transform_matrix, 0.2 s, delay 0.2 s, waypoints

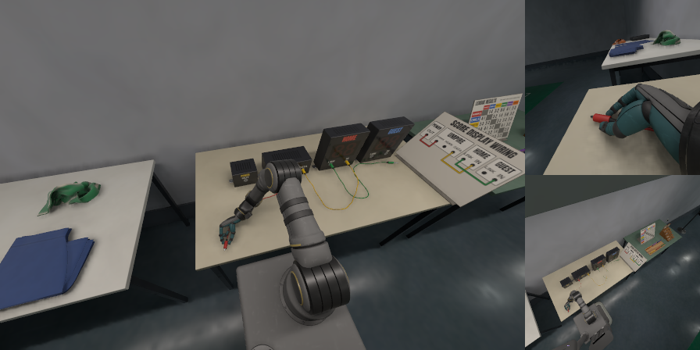R 318 225 11, -78 26 -57, 31 95 0, 6, tips 13 25 104, 13 50 106, 5 37 62. Base. Head -14 49. Camera 15 140 758, 64 -16 -76, -24 -97 0
matrix: -0.543 0.311 -0.780 0.318 0.176 0.950 0.256 0.225 0.821 0.002 -0.571 0.011; gripper: 0.006; thumb: 0.013 0.025 0.104; index: 0.013 0.050 0.106; middle: 0.005 0.037 0.062
base: 0.000 0.000 0.000
head: -0.244 0.857

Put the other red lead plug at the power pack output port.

gripper: 0.000; thumb: 0.014 0.038 0.101; index: 0.015 0.036 0.101; middle: 0.005 0.037 0.060
head: -0.226 0.853
